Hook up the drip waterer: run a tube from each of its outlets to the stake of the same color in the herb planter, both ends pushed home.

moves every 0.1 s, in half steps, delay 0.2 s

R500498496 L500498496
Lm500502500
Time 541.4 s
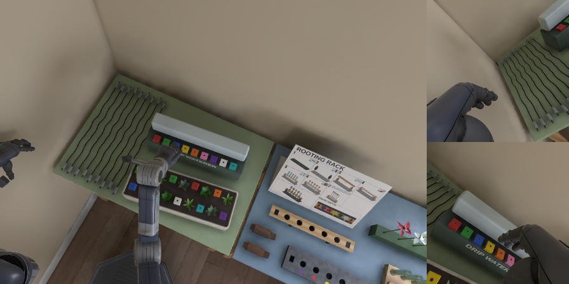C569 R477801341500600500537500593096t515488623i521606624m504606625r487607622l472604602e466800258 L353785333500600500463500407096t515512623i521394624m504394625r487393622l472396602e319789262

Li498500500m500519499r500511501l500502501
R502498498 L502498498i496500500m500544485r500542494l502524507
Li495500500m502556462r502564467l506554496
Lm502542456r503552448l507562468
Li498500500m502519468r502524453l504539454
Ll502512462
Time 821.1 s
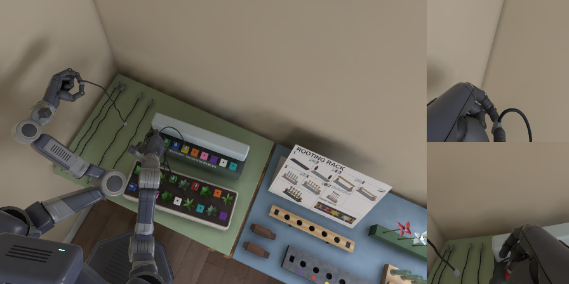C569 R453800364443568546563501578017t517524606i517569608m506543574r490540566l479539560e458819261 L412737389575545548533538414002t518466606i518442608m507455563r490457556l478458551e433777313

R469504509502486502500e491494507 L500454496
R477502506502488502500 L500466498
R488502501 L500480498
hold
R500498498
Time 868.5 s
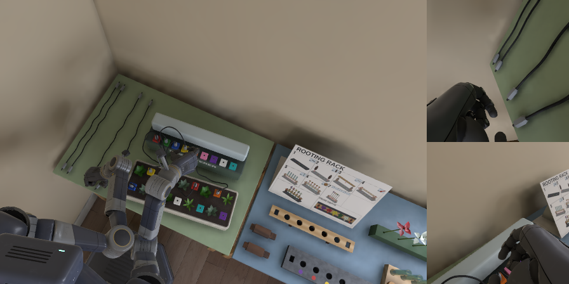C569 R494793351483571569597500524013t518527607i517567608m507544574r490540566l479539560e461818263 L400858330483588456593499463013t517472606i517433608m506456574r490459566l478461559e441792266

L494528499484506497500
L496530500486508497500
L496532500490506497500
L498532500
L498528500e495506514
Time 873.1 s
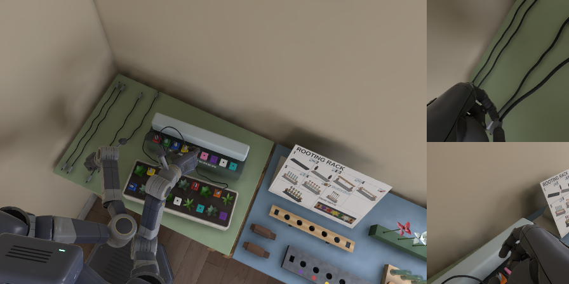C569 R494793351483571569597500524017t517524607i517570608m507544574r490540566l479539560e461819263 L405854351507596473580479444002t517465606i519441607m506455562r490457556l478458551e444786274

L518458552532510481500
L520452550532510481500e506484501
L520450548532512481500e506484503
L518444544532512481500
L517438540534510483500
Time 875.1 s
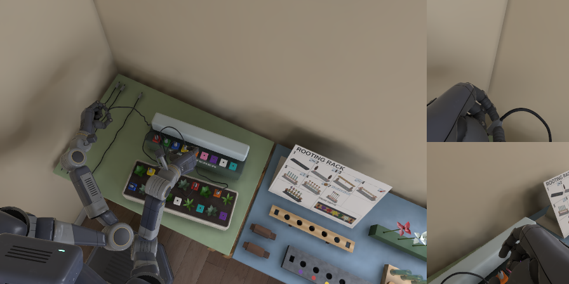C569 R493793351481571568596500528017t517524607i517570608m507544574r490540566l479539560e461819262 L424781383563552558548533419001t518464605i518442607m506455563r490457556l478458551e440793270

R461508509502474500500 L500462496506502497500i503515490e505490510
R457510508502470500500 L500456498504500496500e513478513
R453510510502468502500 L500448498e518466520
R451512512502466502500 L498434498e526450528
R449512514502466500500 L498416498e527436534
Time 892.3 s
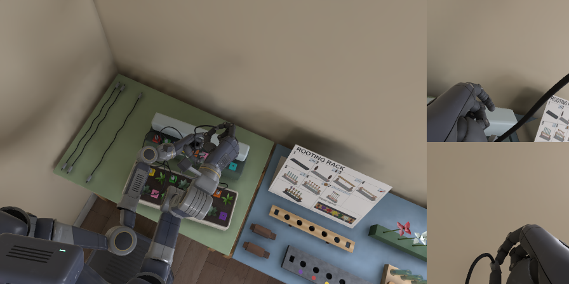C569 R520712340485544588587463533002t518533607i520556608m507545562r490543556l478542551e489775297 L517800352588538472469499405036t515489612i515418613m506457574r490460566l478461560e444785266

L448496504502502504500
L444492501503500512500e500500500
L444486495506500521500e503496494
L453482490510500525500e503494494
L461482489510500525500
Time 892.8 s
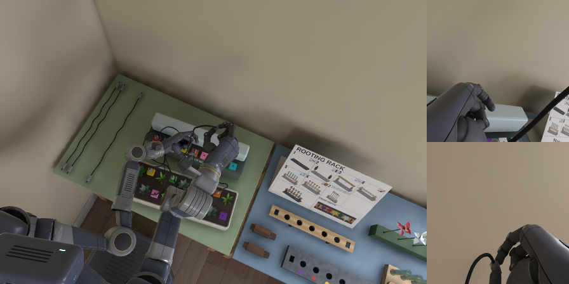C569 R519712340485544588587463533002t518533607i520556608m507545562r490543556l478542551e489775297 L505799353585544472469499405036t515489612i515418613m506457574r490460566l478461560e443787266

L469484489508500523500
L475488492506502521500
L478490494505502516500
L482492496503500512500
L490494497
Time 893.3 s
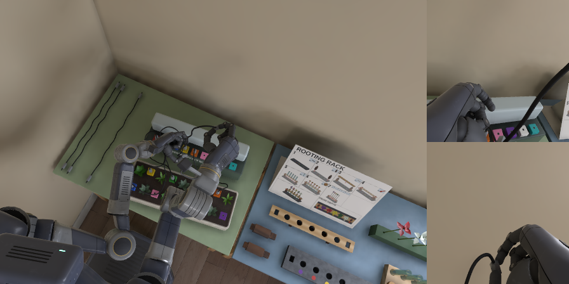C569 R519712340485544588587463533002t518533607i520556608m507545562r490543556l478542551e489775297 L495796351573563476469500405036t515489612i515418613m506457574r490460566l478461560e444786264

hold
hold
hold
hold
hold
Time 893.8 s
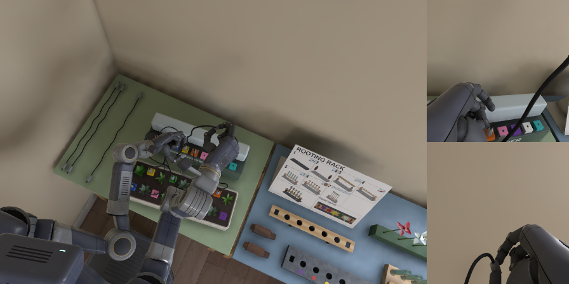C569 R519712340485544588587463533002t518533607i520556608m507545562r490543556l478542551e489775297 L494795350571567477469500405036t515489612i515418613m506457574r490460566l478461560e444785264

Rt502508496i501491494
hold
hold
hold
hold
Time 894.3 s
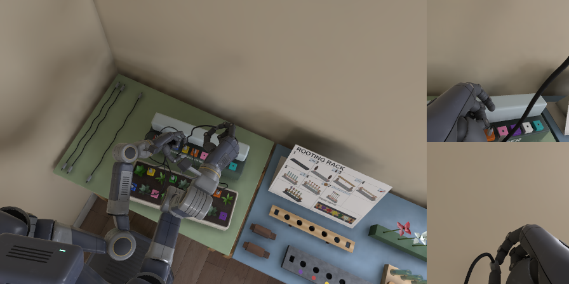C569 R519712340485544588587463533003t519533607i520556608m507545562r490543556l478542551e489775297 L494795351571567477469500405036t515489612i515418613m506457574r490460566l478461560e444785264

hold
hold
hold
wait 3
L486500501
L474504504
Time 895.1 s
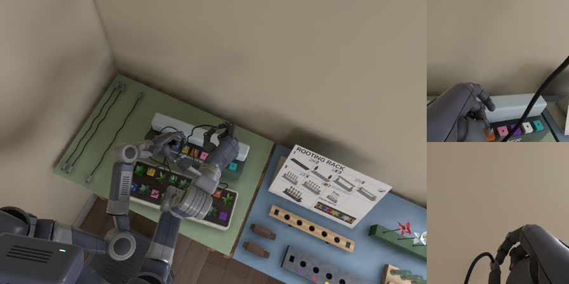C569 R519712340485544588587463533003t520533607i520556608m507545562r490543556l478542551e489775297 L494795351571567477469500405036t515489612i515418613m506457574r490460566l478461560e444785264

L465508507504502494500
L465510509507506489500
L475514508509508485500
L485516509514510479500e489524511
L491518509516512473500
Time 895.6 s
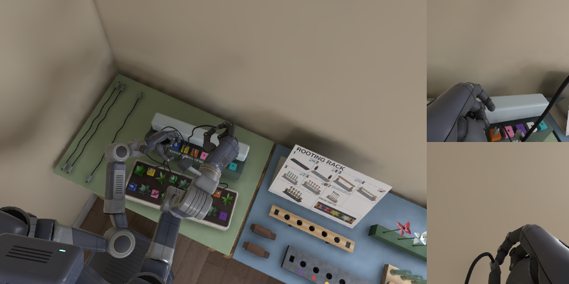C569 R519712340485544588587463533003t520533607i520556608m507545562r490543556l478542551e489775297 L487797352574563477467505406036t515489612i515418613m506457574r490460566l478461560e442789265

L493518509517514471500
L491520511519514471500
L491520511519514471500
L491520511517514469500
L491518509517514471500
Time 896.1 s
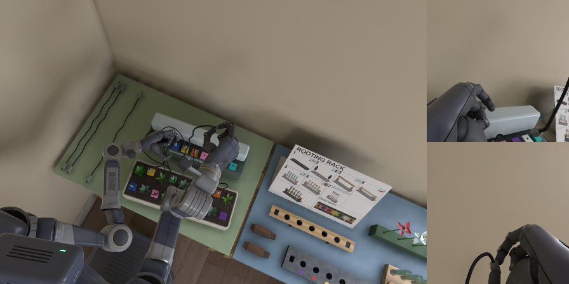C569 R519712340485544588587463533003t520533607i520556608m507545562r490543556l478542551e489775297 L486802355585548476459528413036t515489612i515418613m506457574r490460566l478461560e438797269

L491516509516512473500
L493514507514512475500
L493512507512510479500e493500534
L494510505510508483500
L496508504507506487500
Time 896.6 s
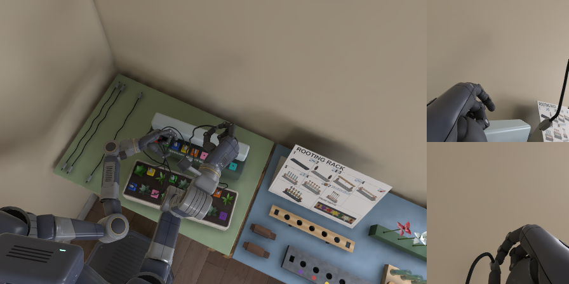C569 R519712340485544588587463533003t520533607i520556608m507545562r490543556l478542551e489775297 L484806358591530471459551424036t515489612i515418613m506457574r490460566l478461560e433802278

L496506502507504491500
L498502500504502494500
hold
hold
hold
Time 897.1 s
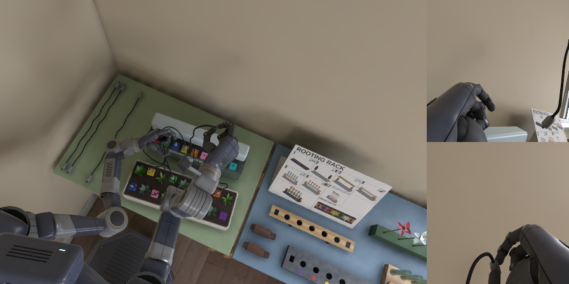C569 R519712340485544588587463533003t520533607i520556608m507545562r490543556l478542551e489775297 L484808359592523469461559429036t515489612i515418613m506457574r490460566l478461560e432802283

hold
hold
hold
hold
Rt500509495i500491495
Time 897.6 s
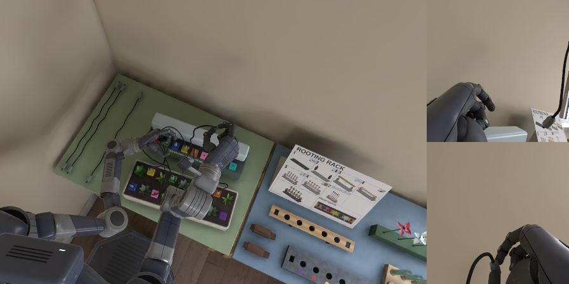C569 R519712340485544588587463533003t520533607i520556608m507545562r490543556l478542551e489775297 L484808359592523469461559429036t515489612i515418613m506457574r490460566l478461560e432802283

hold
Lt501495494i501505494
L506496497506504501500t502488494i502512495
L514496495512508501500i502511496
L521494494516512499500t500499500i500501499
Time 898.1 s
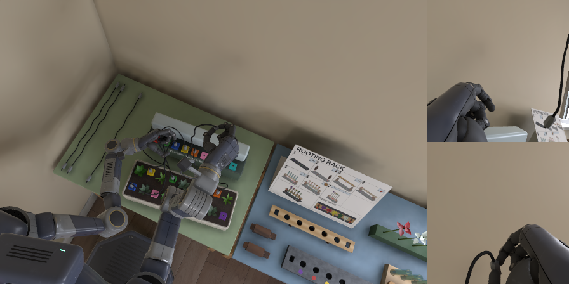C569 R519712340485544588587463533003t519533607i518556608m507545562r490543556l478542551e489775297 L484808359592523469461559429032t516486609i515421610m506457574r490460566l478461560e432802283

L525492492518512500500t500493498i501507497m500500498r500500498l501500498
L527492488518512500500t500499500i500502500m500499500r499500500l501500500
L525492484514510501500m500500501r500500501
L524492478510506501500t500501500i500501501m500500501r500500501
L518492475506504501500t500493498i501507497m500500498r500500498l500500499
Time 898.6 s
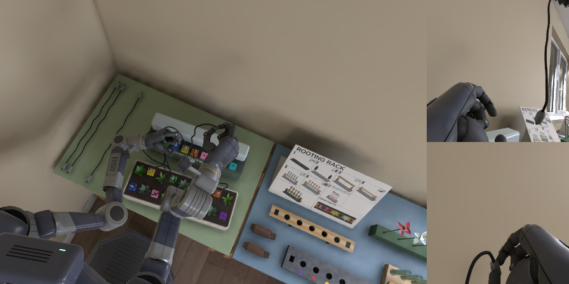C569 R519712340485544588587463533003t519533607i518556608m507545562r490543556l478542551e489775297 L491807357588528463454569444017t517476606i517432607m506456573r490460565l479461559e431801288

L510494483t500499500i500499500m500499500r500500499l500501500
Lm500500501
Lr500500501l500500501
hold
Rt499509495 L500498498
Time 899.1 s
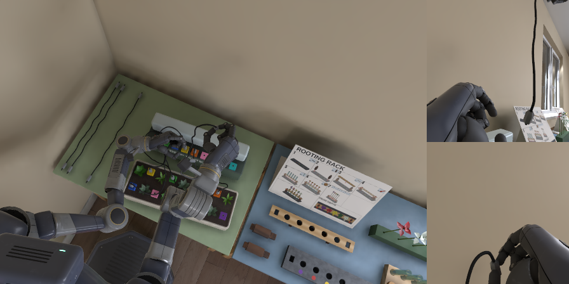C569 R519712340485544588587463533003t519533607i518556608m507545562r490543556l478542551e489775297 L494806353587530462452570447017t517475606i517431608m506456574r490460565l479461559e432801286

L509496491498502500500
L518494481496504500500
L522494478494504501500
L524494478494504501500
L522494480496504502500
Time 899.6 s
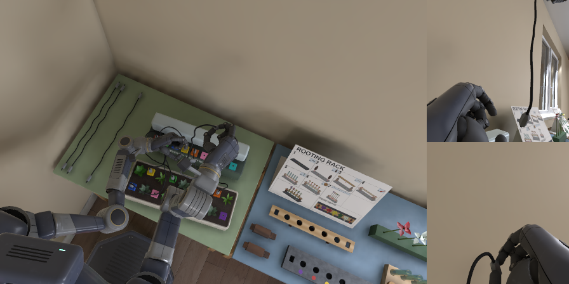C569 R519712340485544588587463533003t518533607i518556608m507545562r490543556l478542551e489775297 L497805351586530459451569447017t517476606i517430608m506457574r490460566l479461560e433801285

L515494483496504500500
L507496491498502500500
hold
hold
L498498498
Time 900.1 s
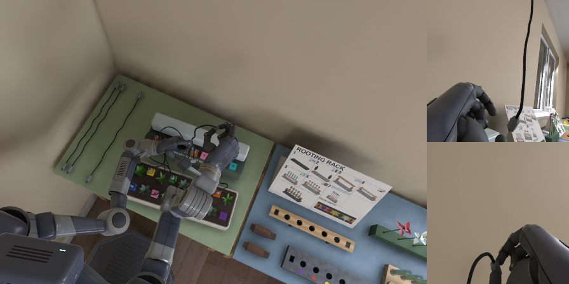C569 R519712340485544588587463533003t518533607i518557608m507545562r490543556l478542551e489775297 L502804347585529456449567446017t517476606i517430608m506457574r490460566l479461560e434800283

L505496488e507494493
L512496477502498498500
L517494471
L515494471
L508496483
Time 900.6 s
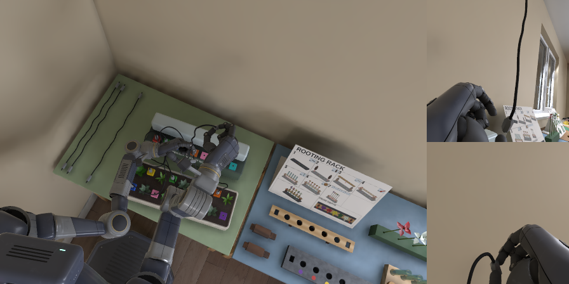C569 R519712340485544588587463533003t518533607i518557608m507545562r490543556l478542551e489775297 L504804344585529457450568446017t517476606i517430608m506457574r490460566l479461560e435800281

L501498494
hold
hold
L502500498502498500500t501496500i501504500
L504500498504498500500t501495500i501505500
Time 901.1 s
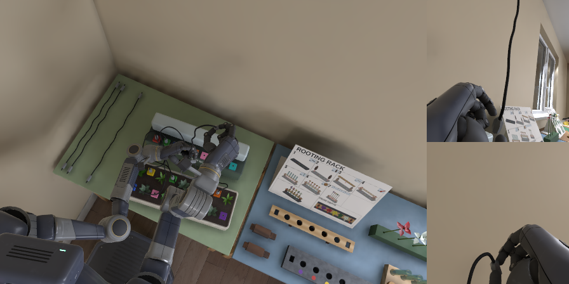C569 R519712340485544588587463533003t518533607i518557608m507545562r490543556l478542551e489775297 L506803342586529457450568446017t517476606i517430608m506457574r490460566l479461560e435800277

hold
L498498498i500505500
Li500505500
Lt500499500i500505500
Lt500498500i501505500
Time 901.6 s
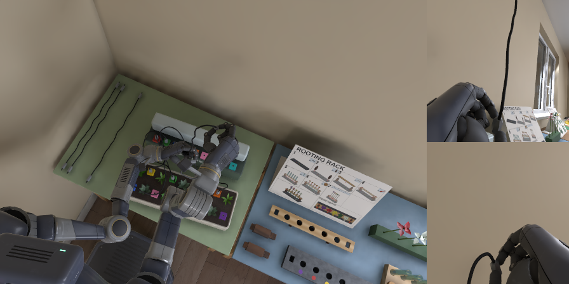C569 R519712340485544588587463533003t518533607i518557608m507545562r490543556l478542551e489775297 L507803341586530458450568447009t518471607i518436608m506457574r490460566l479461560e435800277

Lt500496500i501505500
Lt500496500i501505500
Lt500499499i500502499
Lt501492496i501508495m500500497r500500498l500500498
Lt502486492i503513491r500500497l501500497
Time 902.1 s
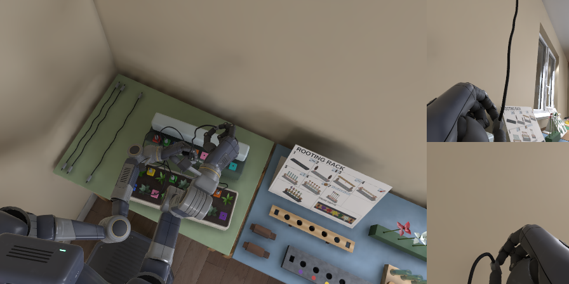C569 R519712340485544588587463533003t518533607i518557608m507545562r490543556l478542551e489775297 L507803341586530458450568447004t517468607i519442609m506457574r490460566l479461560e435800277

Lt502484491i503515490m500500497
Lt502485492i504516490m500500497r500500497l501499497
Lt502485493m500500497r500500497
Lm500500497l500500498
Lm500500497r500500497l500500498
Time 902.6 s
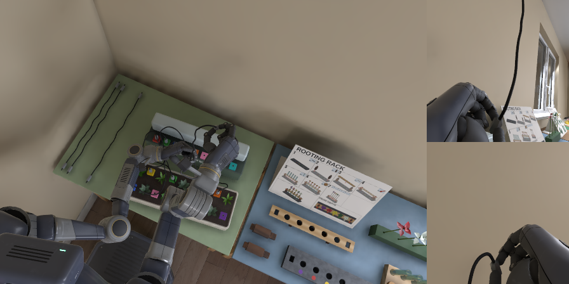C569 R519712340485544588587463533003t518533607i518557608m507545562r490543556l478542551e489775297 L507803341586530458450568447001t517466605i519443607m506456570r490460562l479460556e435800277

hold
Rt499508495 Lm500500497r500499497l500499498
hold
Li504516490m500500497r500499498l500499498
hold
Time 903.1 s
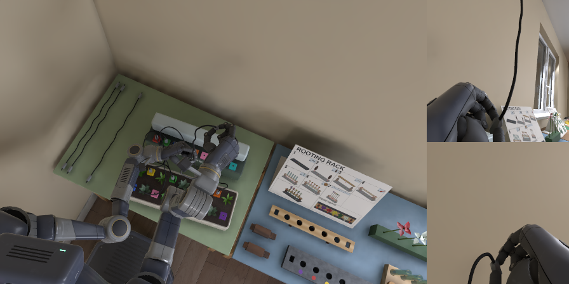C569 R519712340485544588587463533003t518533607i518557608m507545562r490543556l478542551e489775297 L507803341586530458450568447001t517465605i518443608m506456566r490460558l479460553e435800277

hold
Lm500499499r499499499l500499499
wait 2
R496504498496506502500 Lt503485492i504517489r500498499
R496512498494510505500
R494522497491512511500
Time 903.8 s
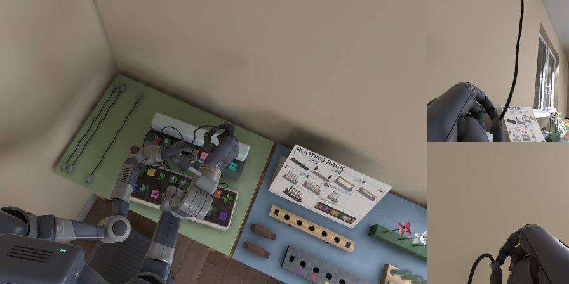C569 R520712340486545588587463533003t517533607i518557609m507545562r490543556l478542551e489775297 L507803341586530458450568447001t517465605i518443608m506455563r490458556l478458551e435800277

R492536497487514513500 L496500500t503484491i504517488
R492558497485516513500 L488512505
R494580497485518515500 L475528508
R494596499487516513500 L465542513
R494602499489512511500 L456550518
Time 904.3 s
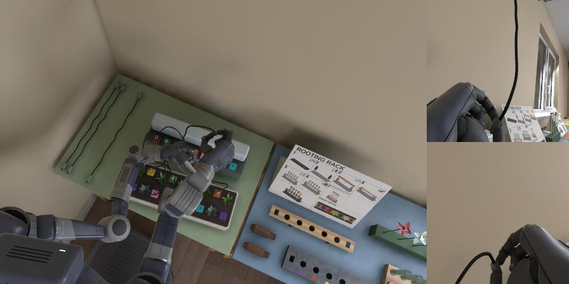C569 R519726340493554584595478522003t517533607i518557609m507545562r490543556l478542551e486781295 L504807342586530458450568447001t517465605i518443608m506455563r490457556l478458551e434801278

R494602497491512509500 L446558521498496502500
R496602498491510509500 L438556523494492503500e479518514
R496602498491508507500 L442532517490482505500e489514485
R498602496494508505500 L449504512483472507500e498510456
R496604496494508505500 L453490506481470508500t503482490i504518488e501504444
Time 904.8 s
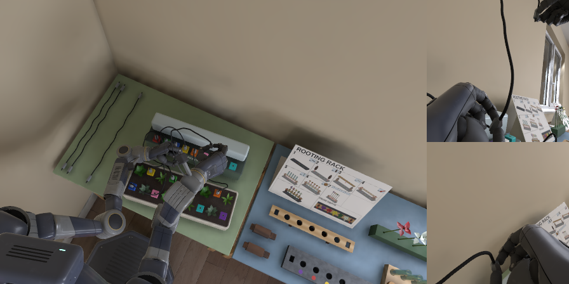C569 R518752340496560580598488514003t517533607i518557609m507545562r490543556l478542551e480799286 L491820348587530461452566442001t517465605i518443608m506455563r490457556l478458551e429806282

R496604496493508507500 L455488506481470508500e503500444
R498604500493508507500 L457488506481468508500e507494446
R498604500494508505500 L457490508479468508500
R498602500494506505500 L457488508479470508500
R496602500494506505500 L457488508481470508500
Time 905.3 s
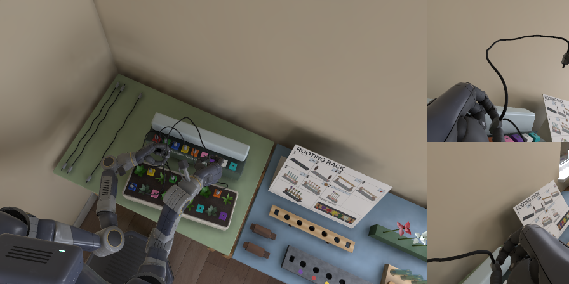C569 R518784339498565576600495507003t517533607i518557609m507545562r490543556l478542551e474820262 L478818352594532485470548418001t517465605i519443608m506455563r490457556l478458551e430806264

R496602500496506506500 L457488506481468508500
R498600504496506504500 L459488507481468508500
R499590514498504502500 L459488509481470508500
R498578526498502502500 L459488509481470508500e528454476
R497566530 L457488508479470508500
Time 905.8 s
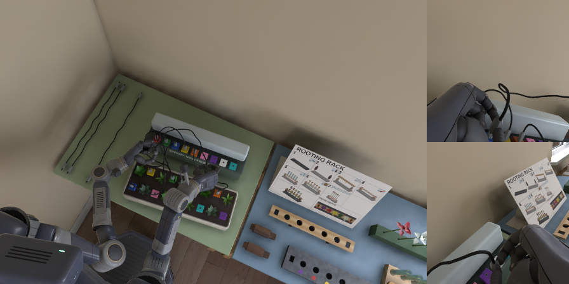C569 R518812341499568573600499502003t517533607i518557609m507545562r490543556l478542551e472827244 L467815355592539506494530405001t517465605i519443608m506455563r490457556l478458551e434799253

R498554528 L457486508479468510500
R496542522t500508496i502490494 L459486509481468510500
R497532516 L459486509481470508500
R497516508 L461488509481472508500
R498504502 L463490509483472509500
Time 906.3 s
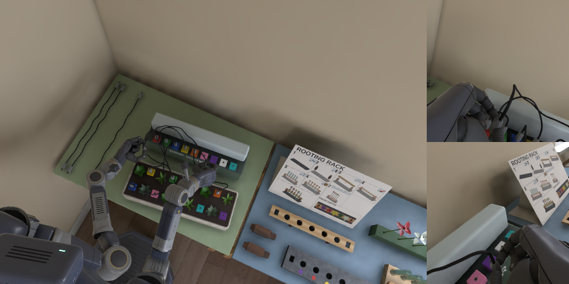C569 R518826348499569572600500502003t517533607i518557609m507545562r490543556l478542551e471827242 L457812358585548523518514403001t517465605i519443608m506455563r490457556l478458551e441786249

R498498500 L467490507485476507500
L473490506488480505500
L478492504490484505500
L482494502492488503500
L488494501496492502500
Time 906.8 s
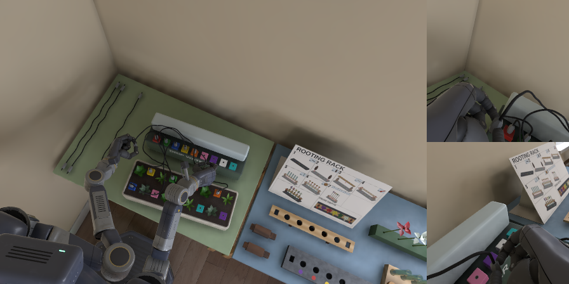C569 R518827348499569572600500502003t517533607i518557609m507545562r490543556l478542551e471827242 L448810361575557533539502408001t516465605i519443608m506455563r490457556l478458551e447768249

hold
hold
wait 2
L500500498
R500498500
L500500500
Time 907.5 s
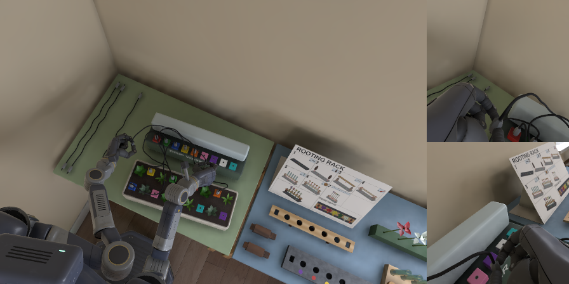C569 R518827348499569572600500502003t517533607i518557609m507545562r490543556l478542551e471827243 L446809361573559535544500410001t516465605i519443608m506455563r490457556l478458551e448762250

hold
hold
R498498498
hold
R498500500502500500500
R497504512 L498500498
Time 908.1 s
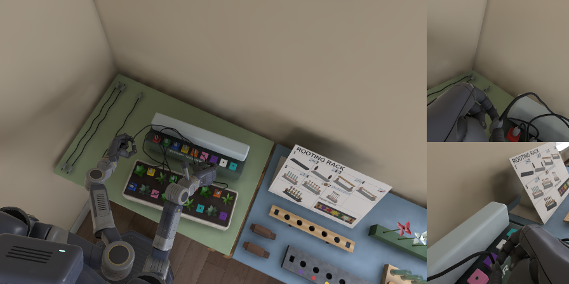C569 R518827349499569572600500502003t517533607i518557609m507545562r490543556l478542551e471827243 L446810362573559535544500410001t516465605i519443608m506455563r490457556l478458551e448762250

R498508526504500500500
R497510536506500501500
R499512538506500501500
R499514536504500498500
R498516528504500500500
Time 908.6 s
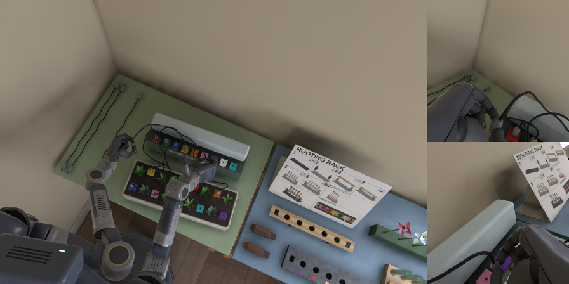C569 R518829355499567575600500502003t517533607i518557609m507545562r490543556l478542551e471826245 L446810361573559535544500410001t516465605i519443608m506455563r490457556l478458551e448762250

R496516520t501510495
R499514512
R497512506
R498512500
R498508498
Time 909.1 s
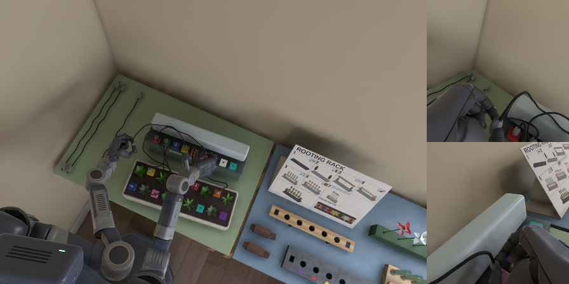C569 R518834361498565576600501502003t517533607i518557609m507545562r490543556l478542551e472825249 L446810361573559535544500410001t516465605i519443608m506455563r490457556l478458551e448762250

R498504498
R498504498
Rt501512494i502488493
Rt501513493i503486492
Rt501515492i502485491
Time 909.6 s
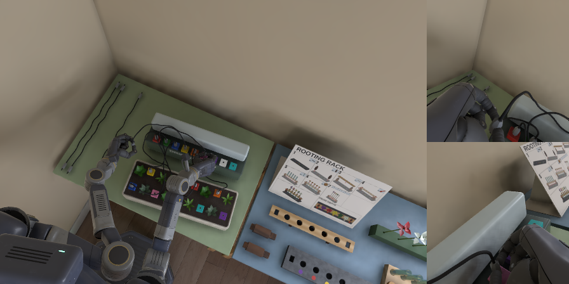C569 R518835361499565576600500502003t518533607i519557608m507545562r490543556l478542551e472825249 L446810361573559535544500410001t516465605i519443608m506455563r490457556l478458551e448762250

Rt502519489i500483489
R498504498t503523485i504479484
R498508498500500498500i505478484
R498510498504496494500
R496512498511490493500
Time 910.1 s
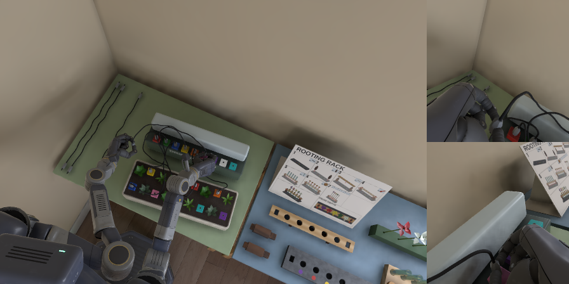C569 R518835361499565576600500502002t518533607i518556609m507545562r490543556l478542551e472825249 L446810361573559535544500410001t516465605i519443608m506455563r490457556l478458551e448762250

R498512500498496496500
R498512502480506502500
R496510502489512507500
R496512500511514509500
R496512498505506508500
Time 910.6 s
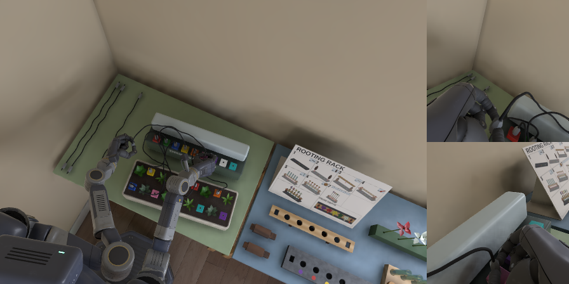C569 R518836361500567574600498502002t520533607i519556609m507545562r490543556l478542551e472825249 L446810361573559535544500410001t516465605i519443608m506455563r490457556l478458551e448762250

R498508500485494507500
R496508502488492501500
R494508499503496494500
R494508499506498495500
hold
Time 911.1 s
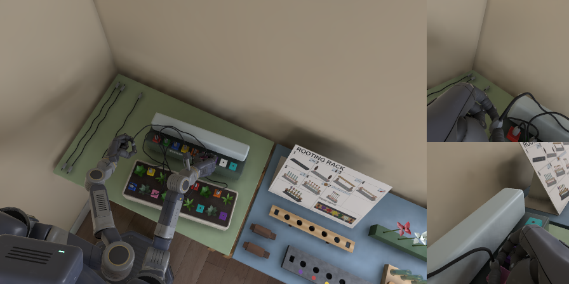C569 R518836361498567575600502501002t520533607i519556609m507545562r490543556l478542551e472825250 L446810361573559535544500410001t516465605i519443608m506455563r490457556l478458551e448762250

R496508500
hold
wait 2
R494510499506494495500
R494512501509490491500
R496512502494498497500
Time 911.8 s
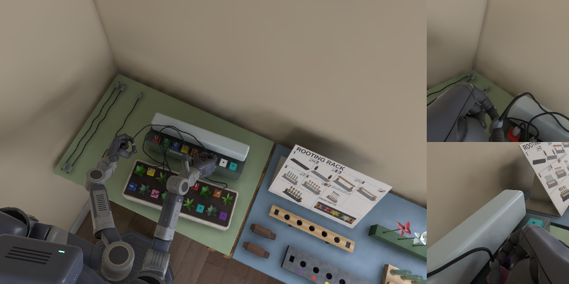C569 R518836361499564577600499502002t520533607i519556609m507545562r490543556l478542551e472825249 L446810361573559535544500410001t516465605i519443608m506455563r490457556l478458551e448762250

R496510504482508504500
R496512502495512508500
R496512500511512509500
R498512500501502508500
R500510502483492507500
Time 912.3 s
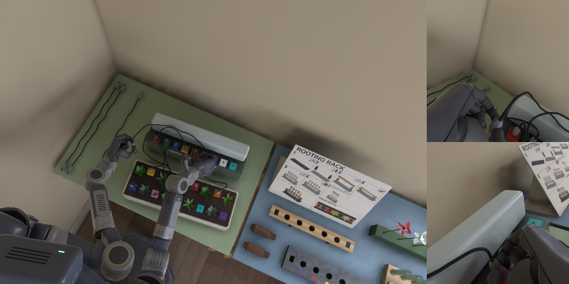C569 R518836361501564577600500499002t520533607i519556609m507545562r490543556l478542551e471825249 L446810361573559535544500410001t516465605i519443608m506455563r490457556l478458551e448762250

R498510502488492501500
R494510499503498494500
R494512499506500495500
hold
hold
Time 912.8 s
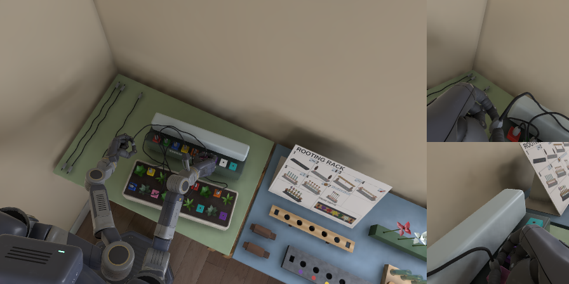C569 R518836361499565576600500501002t520533607i519556609m507545562r490543556l478542551e472825249 L446810361573559535544500410001t516465605i519443608m506455563r490457556l478458551e448762250

hold
hold
R496510502492506505500
R498512502489510509500
R498512502504502502500
R496514498516492495500
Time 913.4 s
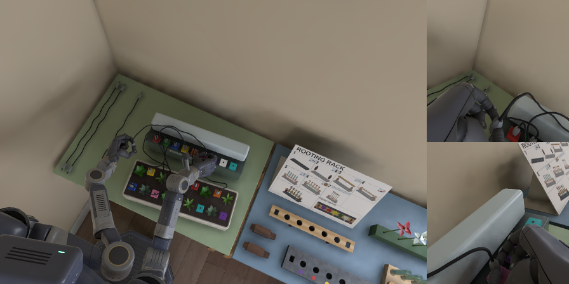C569 R518837361500567574600502498002t520533607i519556609m507545562r490543556l478542551e472825250 L446810361573559535544500410001t516465605i519443608m506455563r490457556l478458551e448762250

R494512499503486494500
R494510503484488495500
R494512501495498494500
R494512497515506493500
R494512497508506501500
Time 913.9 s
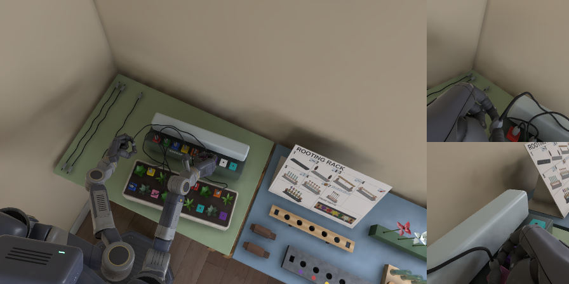C569 R518837362498565576600498504002t520533607i519556609m507545562r490543556l478542551e472825249 L446810361573559535544500410001t516465605i519443608m506455563r490457556l478458551e448762250

R496512502493502507500
hold
R496512502496500504500
R496512502496500502500
hold
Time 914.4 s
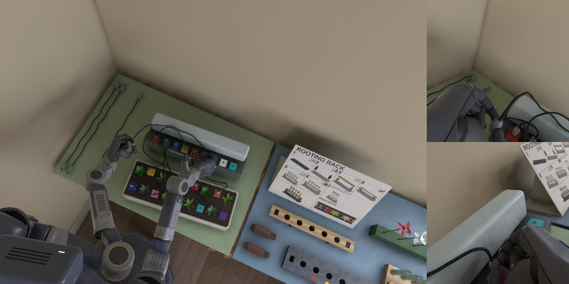C569 R518837362499564577600499501002t520533607i519556609m507545562r490543556l478542551e472825248 L446810361573559535544500410001t516465605i519443608m506455563r490457556l478458551e448762250

hold
R496510500t501523485
R496508500t500518489i503484489m500500503r500499502l500499501
R496504502t499507496i501496496m500499506r500498506l501498505
R496500502t498499500i499505499m500497509r500498505l501498508
R496488502t498497500i499507499m499499508r500498507
